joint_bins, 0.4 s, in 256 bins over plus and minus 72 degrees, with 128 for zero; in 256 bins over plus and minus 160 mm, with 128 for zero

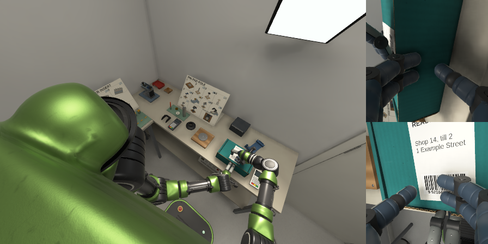R joints -9 11 79 63 -72 87, 576 3 106, 21 40 -89, -1 -91 -41, 25, tips 0 -21 145, 12 20 146, -12 23 147. L joints -41 -3 85 -18 -63 46, 517 -8 51, 91 -1 -42, -42 1 -91, 17, tips 0 18 145, 12 -16 147, -12 -17 146. Torso joints 750. Base. Camera 89 47 929, 47 39 -79, 64 -77 0

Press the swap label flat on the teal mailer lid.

131 125 147 125 118 141 147 128 117 128 128 139 128 128 145 124 126 115 148 128 120 128 114 128 138 128 128 114 127 128 115 127 128 128 128 128
